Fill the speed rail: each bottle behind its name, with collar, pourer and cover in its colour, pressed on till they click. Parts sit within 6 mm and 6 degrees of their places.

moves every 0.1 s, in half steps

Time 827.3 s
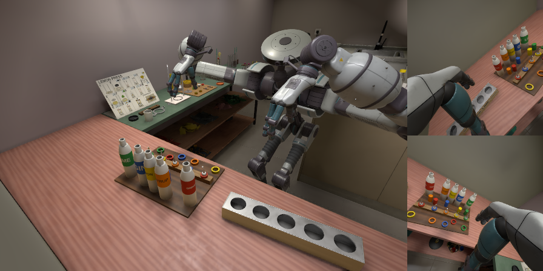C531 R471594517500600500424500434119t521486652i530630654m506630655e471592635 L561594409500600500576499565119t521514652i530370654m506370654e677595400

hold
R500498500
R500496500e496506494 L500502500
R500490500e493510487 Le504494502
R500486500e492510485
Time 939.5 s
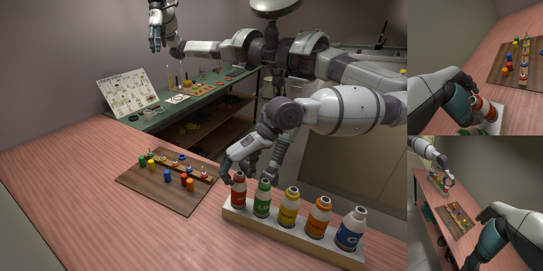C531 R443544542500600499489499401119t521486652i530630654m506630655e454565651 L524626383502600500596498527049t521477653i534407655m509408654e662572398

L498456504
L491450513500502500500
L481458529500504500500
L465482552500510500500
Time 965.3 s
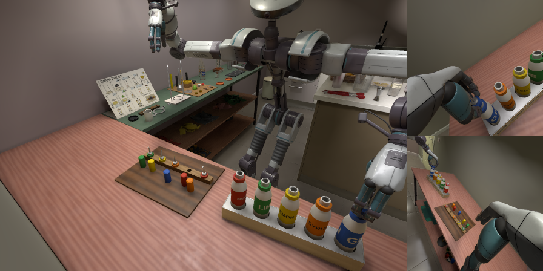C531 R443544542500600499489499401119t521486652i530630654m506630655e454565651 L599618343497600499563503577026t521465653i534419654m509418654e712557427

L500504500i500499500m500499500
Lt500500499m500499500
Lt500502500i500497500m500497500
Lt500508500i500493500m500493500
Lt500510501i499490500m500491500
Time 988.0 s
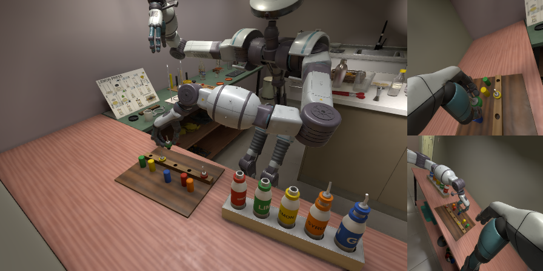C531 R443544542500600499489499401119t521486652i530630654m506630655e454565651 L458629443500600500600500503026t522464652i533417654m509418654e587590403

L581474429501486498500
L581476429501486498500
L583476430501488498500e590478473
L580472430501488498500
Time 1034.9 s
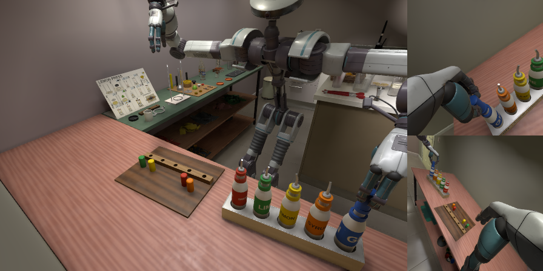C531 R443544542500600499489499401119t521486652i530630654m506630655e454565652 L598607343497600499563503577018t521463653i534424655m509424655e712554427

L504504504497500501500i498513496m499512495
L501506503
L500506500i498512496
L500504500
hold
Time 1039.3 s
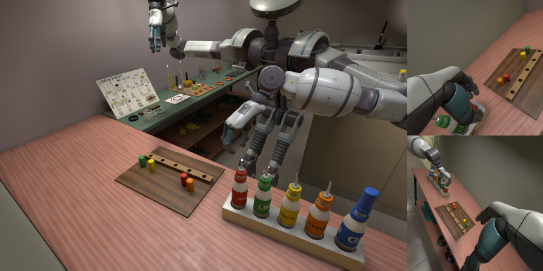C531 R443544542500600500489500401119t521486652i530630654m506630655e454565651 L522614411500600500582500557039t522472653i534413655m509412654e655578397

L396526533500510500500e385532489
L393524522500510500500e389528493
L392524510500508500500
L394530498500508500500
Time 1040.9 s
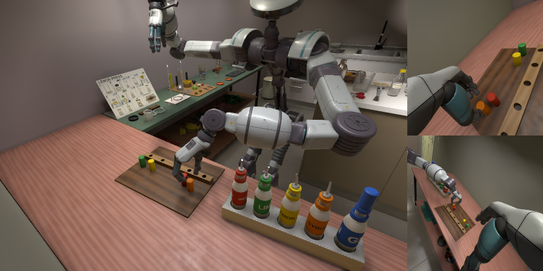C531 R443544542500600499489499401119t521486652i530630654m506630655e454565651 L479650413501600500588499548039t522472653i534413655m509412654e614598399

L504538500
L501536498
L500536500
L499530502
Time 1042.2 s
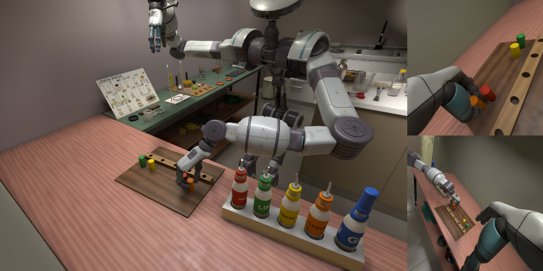C531 R443544542500600499489499401119t521486652i530630654m506630655e454565651 L480660414501600500588499548022t522464654i534421655m509422655e615603401

Lt500500499i500502499m500501499
Lt500496498i499504499m500502498
Lt501492497i499505498m500505497
L501488498t501489497
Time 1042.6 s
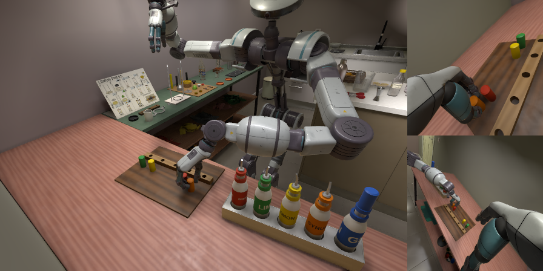C531 R443544542500600499489499401119t521486652i530630654m506630655e454565651 L480660414501600500588499548021t522464653i534423655m509422654e615603401

L501464498t501489497i499506498m500505498e500478491
L510434503e506466487
L526412506e519458485
L548410511e539458484
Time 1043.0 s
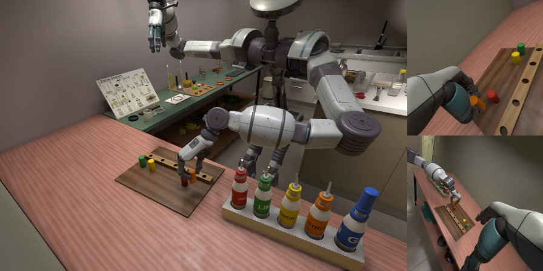C531 R442544542500600499489499401119t521486652i530630654m506630655e454565651 L483645414500600499588500548020t522463653i534423654m509422654e617597398

L572422516e560462483
L591440515501502498500e579466486
L601450508e592466490
L602454498e599462494
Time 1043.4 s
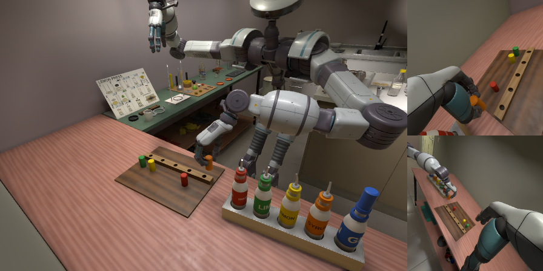C531 R443544542500600499489499401119t521486652i530630654m506630655e454565652 L499634417500600499588500547020t522463653i534423654m509422654e633589396

L603458487501502498500
L599454476
L598452466
L594452460
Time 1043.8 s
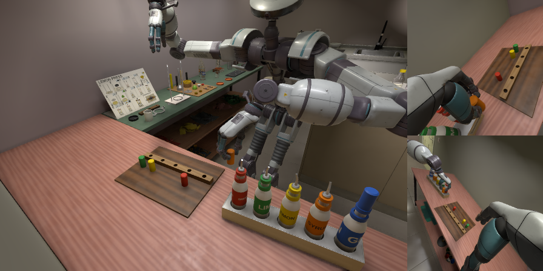C531 R443544542500600499489499401119t521486652i530630654m506630655e454565651 L523623412500600499589500546020t521463653i534423654m509422654e655581397

L592452455503502499500
L590450451
L587452448
L586452445
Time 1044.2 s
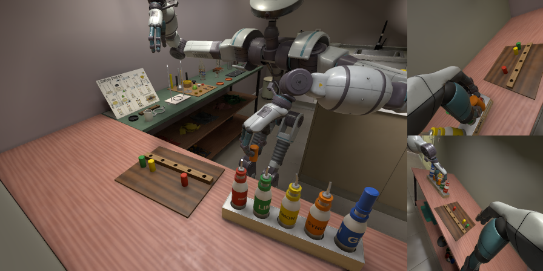C531 R443544542500600499489499401119t521486652i530630654m506630655e454565651 L542612402500600500589500545020t522463653i534423654m509422654e677571404

L585452442
L582450440501502498500
L579450437
L576452433
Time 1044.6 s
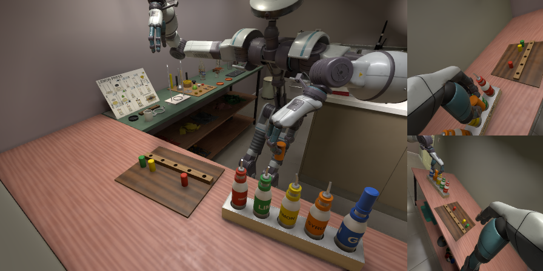C531 R443544542500600499489499401119t521486652i530630654m506630655e454565651 L560601389500600500590500544020t521463653i534423654m509422654e694563413

L572452429
L566454423
L558454417
L547460407
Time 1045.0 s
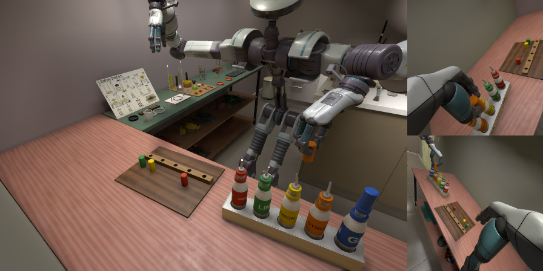C531 R443544542500600499489499401119t521486652i530630654m506630655e454565651 L574591373500600500590499544020t521463653i534423654m509422654e703558419

L534466401498502499500
L524482407
L517502421
L512520445
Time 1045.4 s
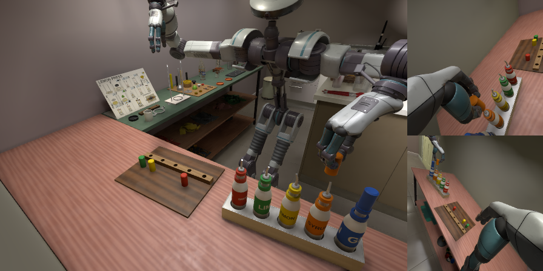C531 R443544542500600499489499401119t521486652i530630654m506630655e454565651 L579589355501600500590499543020t521463653i534423654m509422654e700559417

L505530476
L503526495
L501512503500500500500
L499504502
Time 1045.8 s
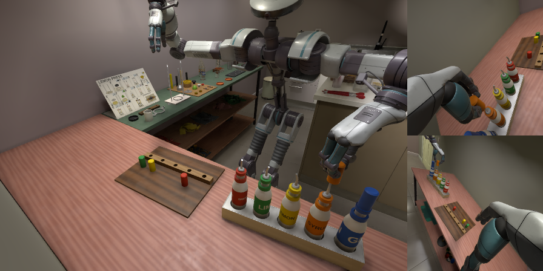C531 R443544542500600499489499401119t521486652i530630654m506630655e454565651 L580593353501600500590499543020t521463653i534423654m509422654e700559417

hold
hold
hold
L502502501501500503500
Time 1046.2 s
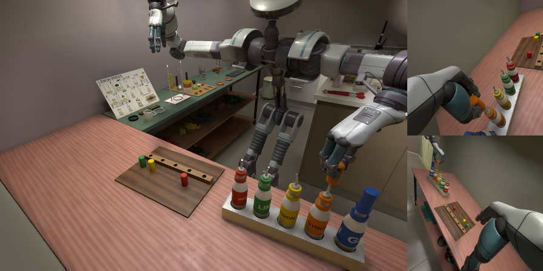C531 R443544542500600499489499401119t521486652i530630654m506630655e454565651 L580594353501600500590499543020t521463653i534423654m509422654e700559417

L502510501t502489498m499505499
L500526500502500501500
L498542499
L498550499
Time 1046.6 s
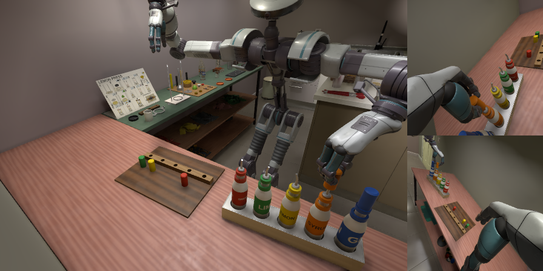C531 R443544542500600499489499401119t521486652i530630654m506630655e454565651 L580600353500600501590500543020t522463653i534423654m509423654e701559418

L500548500
L502540501
L502528501
L500514500
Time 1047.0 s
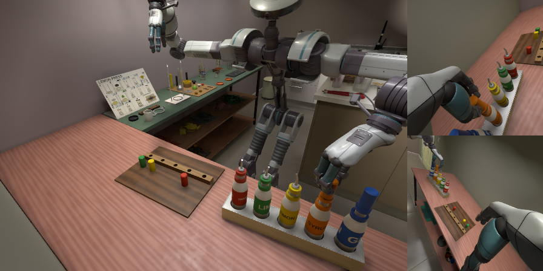C531 R443544542500600499489499401119t521486652i530630654m506630655e454565651 L580607353500600501590500543020t522463653i534423654m509423654e702559418

hold
hold
L498516499t502486496i499508498m500507497
L498530499t503473491i498514496m499512495
L500538500t505462484i497519493m499517492
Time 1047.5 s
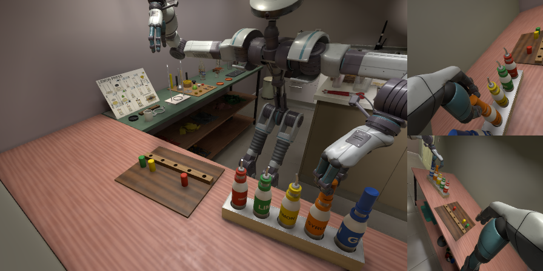C531 R443544542500600499489499401119t521486652i530630654m506630655e454565651 L580608353499600501590500544019t522463653i534423654m509423654e702559418

L501544498t504463485i497519493m499517492
L499544497503500499500t504463485i497519493m500518492
L499540497503500499500
L501522498502500501500
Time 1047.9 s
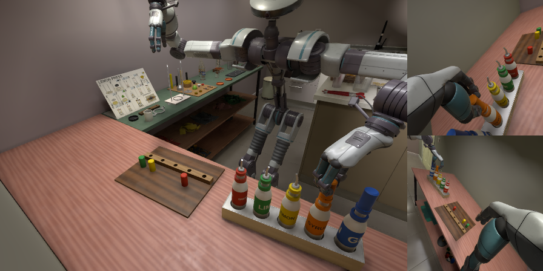C531 R443544543500600499489499401119t521486652i530630654m506630655e454565651 L580609353498600500590502544018t522462652i534424654m509424653e703559419

L503504499500500504500
L501494498
L500488500
hold
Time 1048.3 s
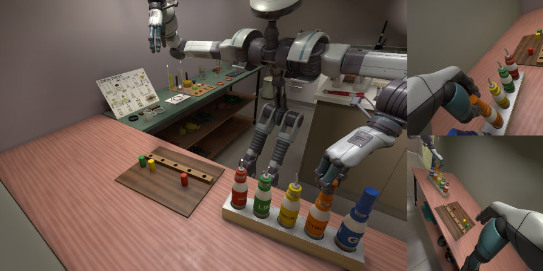C531 R443544542500600500489500401119t521486652i530630654m506630655e454565651 L580608353496600500590504544018t521462653i534424654m510423654e704558420

hold
hold
hold
L500498500
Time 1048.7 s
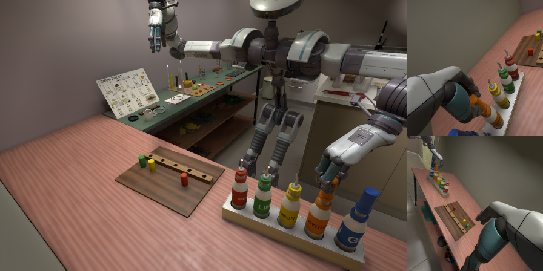C531 R443544542500600499489499401119t521486652i530630654m506630655e454565651 L580607353496600500590504544018t521462653i534424654m510423654e704558420

hold
L503500499
L505502498
L504506497
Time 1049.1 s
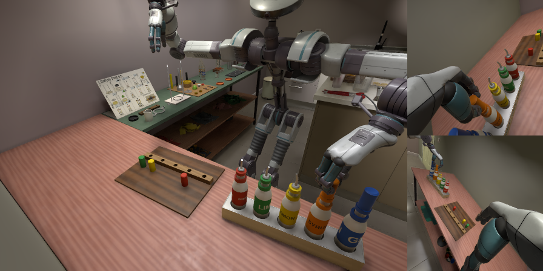C531 R443544542500600499489499401119t521486652i530630654m506630655e454565651 L580607353496600500590504544018t521462653i534424654m510423654e704557420

L501508498
L500506500
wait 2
Lt502481494i498509497m499509496
L500502500t499500500i500501500m500501500
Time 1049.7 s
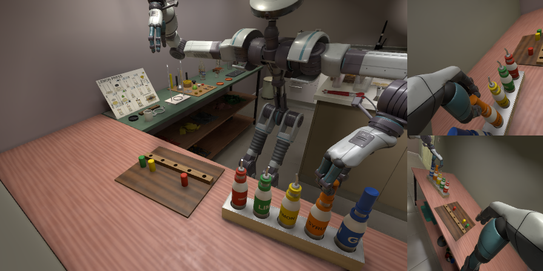C531 R443544542500600499489499401119t521486652i530630654m506630655e454565651 L580608353496600500590504544019t521463653i534424654m510423654e704557420

Lt500501500i500499500m500499500
hold
Lt500500499i500499500m500499500
Li500499500m500499500
Lt500504500i500495500m500495500
Lt500508500i499490500m500490500
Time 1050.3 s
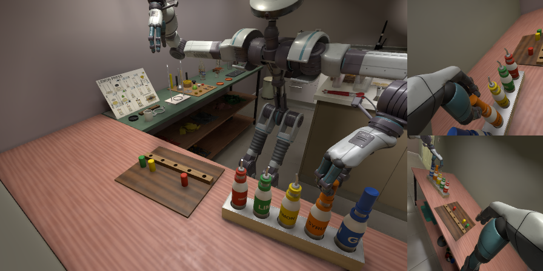C531 R443544542500600499489499401119t521486652i530630654m506630655e454565651 L580608353496600500590504544025t521466652i534421654m510420654e704557420

Lt500507501
Lt500504500i499495500m499495500
Li500499500m499499500
Lt500499500
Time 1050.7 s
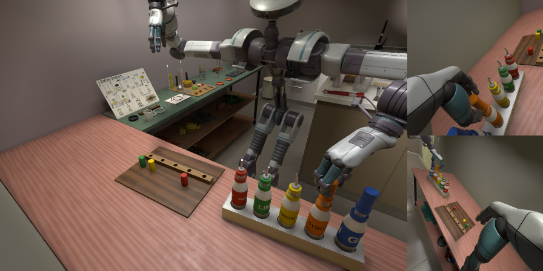C531 R443544542500600499489499401119t521486652i530630654m506630655e454565651 L580608353496600500590504544039t521472653i533412654m509412654e704557420

L500486500
L500464500
L497446505
L495440513
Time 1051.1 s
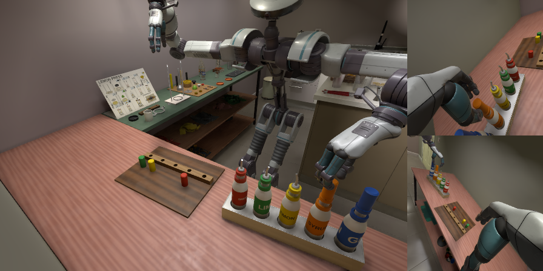C531 R443544542500600499489499401119t521486652i530630654m506630655e454565651 L580600353496600500590504544039t521471653i534412654m509412654e704557420

L485452535
L471474566500502500500
L460498588
L455514598
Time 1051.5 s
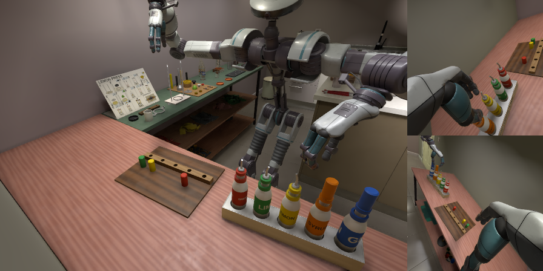C531 R443544542500600499489499401119t521486652i530630654m506630655e454565651 L573596368496600499590504543039t521471653i534412654m509412654e704557420

L449524597
L442526594501500498500
L434528587
L427530582
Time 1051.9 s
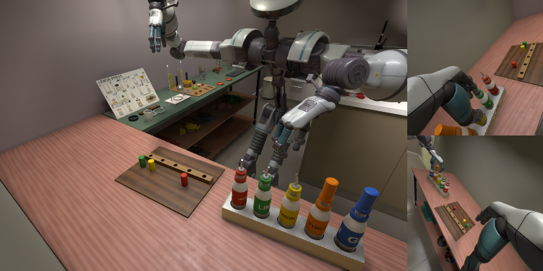C531 R443544542500600499489499401119t521486652i530630654m506630655e454565651 L560602387497600499590503544039t521471653i534413654m509412654e699560416

L423530578
L418530573e426544456
L417530570501502498500
L414528569
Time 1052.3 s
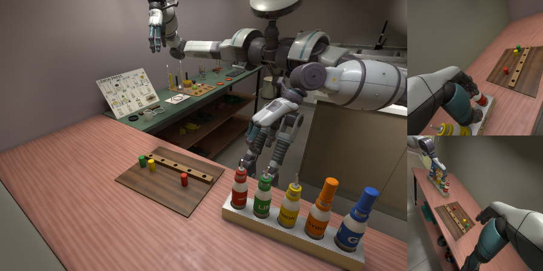C531 R443544542500600500489500401119t521486652i530630654m506630655e454565651 L543608402498600500590502543039t521471653i534413654m509412654e684570407

L412530568
L411530565
L412530563
L410530562e386546478
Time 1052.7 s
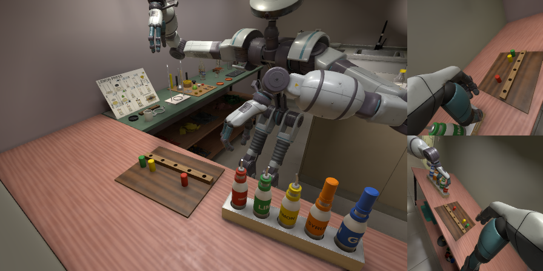C531 R443544542500600500489500401119t521486652i530630654m506630655e454565651 L523615416498600500590502543039t521471653i534413654m509412654e661582399

L410530562e382540485
L409528561498502499500e381540492
L408530559e380540498
L406530558e384538504
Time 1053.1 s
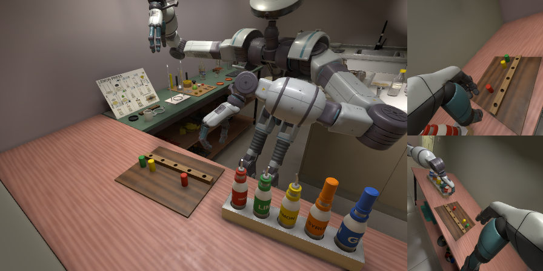C531 R443544542500600500489500401119t521486652i530630654m506630655e454565651 L503621428499600500591501542039t521471653i534413654m509412654e636590396

L407530556500500500500
L405526555
L404532552
L401530549500502500500e393524526
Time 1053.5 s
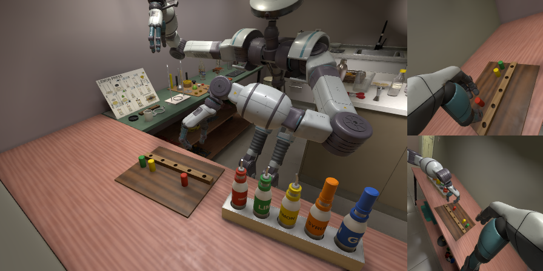C531 R443544542500600500489500401119t521486652i530630654m506630655e454565651 L483627439500600500591500542039t521471653i534413654m509412654e611598399

L400530544e396516528
L399528541e400516535
L397528535e404516539
L393526525499500502500e407510543
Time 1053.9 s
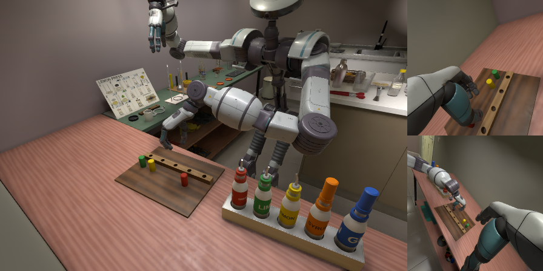C531 R443544542500600500489500401119t521486652i530630654m506630655e454565651 L461633447500600500591500542039t521471653i534413654m509412654e589601406

L394530516500500500500e411508543
L391532508e415506544
L395538503e423506546
L404544499499500502500
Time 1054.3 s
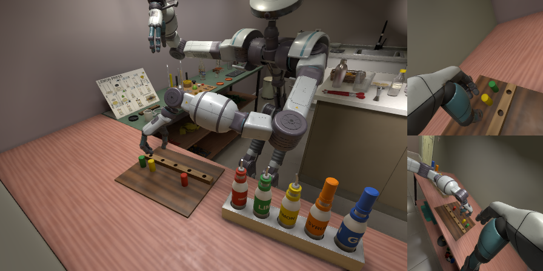C531 R443544542500600500489500401119t521486652i530630654m506630655e454565651 L438641449502600501591498541039t521471653i534413654m509412654e570602416

L431548499
L463546497
L487532495
hold
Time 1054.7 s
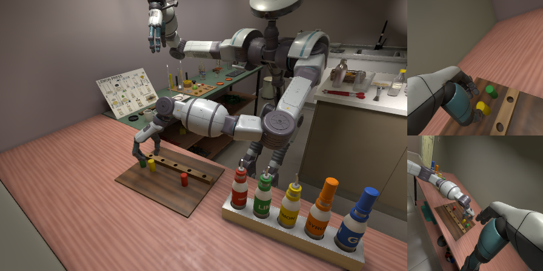C531 R443544542500600499489499401119t521486652i530630654m506630655e454565651 L431649448502600500591498541039t521471653i534413654m509412654e563605422

hold
hold
hold
L501516498
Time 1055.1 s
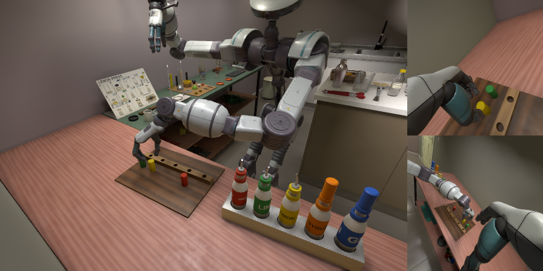C531 R443544542500600499489499401119t521486652i530630654m506630655e454565651 L431649448501600500591499541039t521471653i534413654m509412654e563606421

L503530499
L504538497
L501536498
L500538500e505512503
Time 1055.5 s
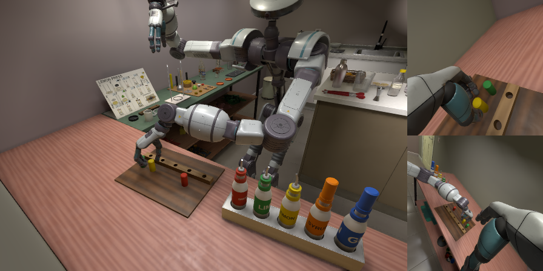C531 R443544542500600499489499401119t521486652i530630654m506630655e454565651 L431657448501600500591499541039t521471653i534413654m509412654e564609422

L499532502
L500518500
hold
hold
hold
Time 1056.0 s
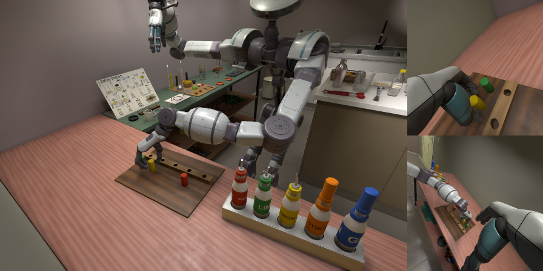C531 R443544542500600499489499401119t521486652i530630654m506630655e454565651 L431660448501600500591499541039t521471653i534413654m509412654e565610423

hold
Lt500499500i500501500m500501500
Lt500496500i500505500m500504500
Lt500492500i500508500m500508500
Lt500490500i500510500m500510500
Lt500493500
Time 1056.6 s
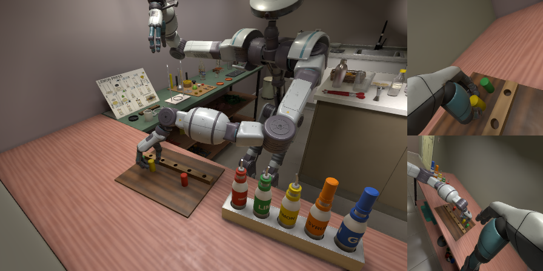C531 R443544542500600499489499401119t521486652i530630654m506630655e454565651 L431660448501600500591499541025t521465653i534420655m509419654e565610423

Lt500498500i500501500m500499500
Lt501495498i499502499m500499499
Lt502491497i499504498m500501498
L500496500
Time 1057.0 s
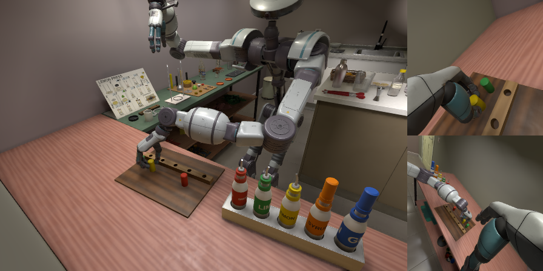C531 R443544542500600499489499401119t521486652i530630654m506630655e454565651 L431660448501600500591499541022t521463652i534420655m509420653e565610423

L503476499t502491498i499507498m500505499
L509452496
L531436487
L559432476m500503499e545472455
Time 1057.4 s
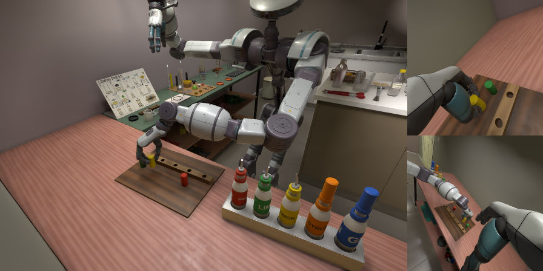C531 R442544542500600499489499401119t521486652i530630654m506630655e454565651 L434652447501600500591500541021t521463652i534420654m509422653e567608420

L582438465t501492498m500502499e565474446
L592444459500498500500t501490498e578478447
L598454457e585480451
L598456457501498498500e587480452
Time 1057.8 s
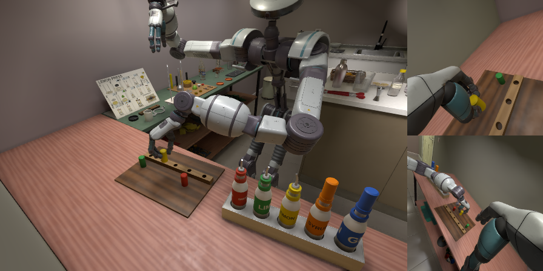C531 R443544542500600499489499401119t521486652i530630654m506630655e454565651 L452640439499600499591501542021t521462653i534421654m509421653e583603409

L599458458t502491498e589480457
L599458456501498498500e591478461
L598456453501498498500e594472465
L599460454502498496500e594472469
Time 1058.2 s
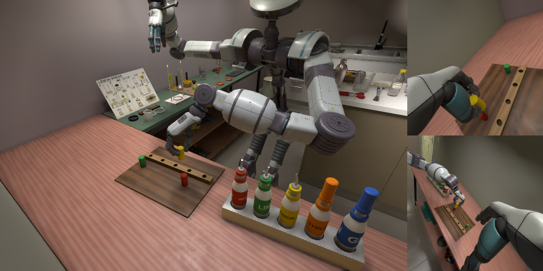C531 R443544542500600499489499401119t521486652i530630654m506630655e454565651 L473631431500600500590501544021t521462653i534420654m509421653e603598401

L599456456e594470473
L597456455501498498500e597468477
L597458455e599466481
L598456453501498498500e601464486
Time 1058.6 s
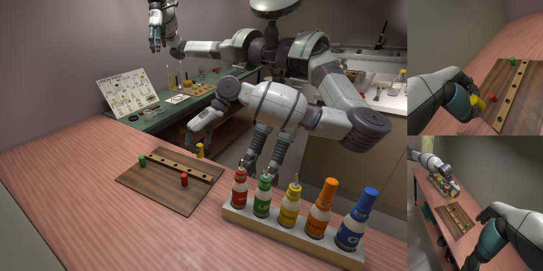C531 R443544542500600499489499401119t521486652i530630654m506630655e454565651 L494621422500600500589500545021t521462653i534420654m509421653e624592396

L598458453501498498500e605462492
L598458453501498498500
L598456453501498498500
L596458452
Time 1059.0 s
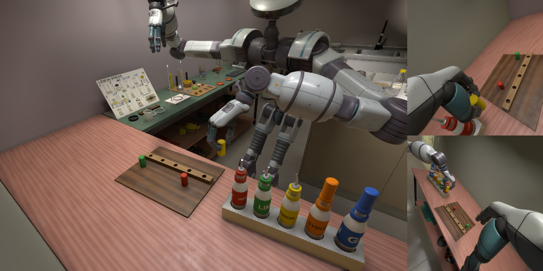C531 R443544542500600499489499401119t521486652i530630654m506630655e454565651 L515612412500600500589500546021t521462653i534420654m509421653e647584396

L595456449501498498500
L593456448501498498500
L591458445501498498500
L588458441501496498500e596450528
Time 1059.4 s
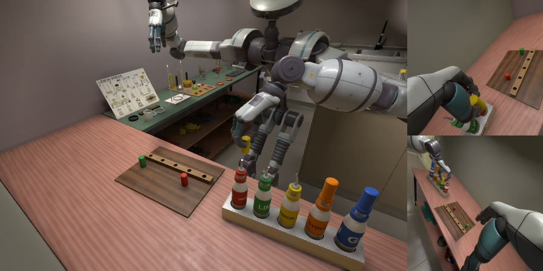C531 R443544542500600499489499401119t521486652i530630654m506630655e454565651 L535603402500600500588500547021t521462653i534420654m509421653e669575401

L585456438
L583456434
L574458425500498500500
L563460415
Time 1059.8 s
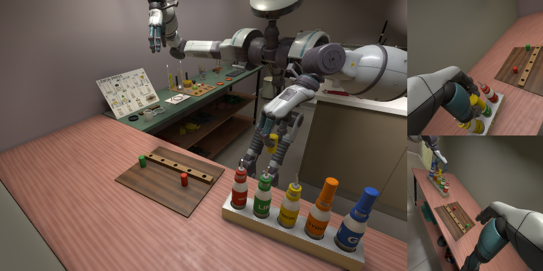C531 R443544542500600499489499401119t521486652i530630654m506630655e454565652 L552593388500600500587500549021t521462653i534420654m509421653e686566408

L546464404501498498500
L531474399501498498500
L519494409
L514516428
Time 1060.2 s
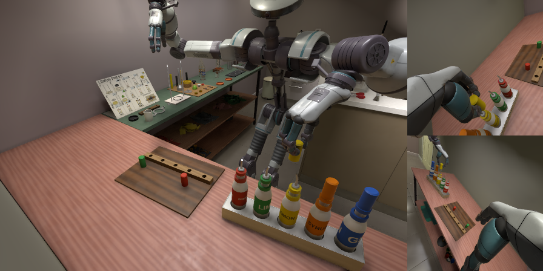C531 R443544542500600499489499401119t521486652i530630654m506630655e454565652 L561588368501600501587499550021t521462653i534420654m509421653e689565409

L508530457
L504532484
L501520498
hold
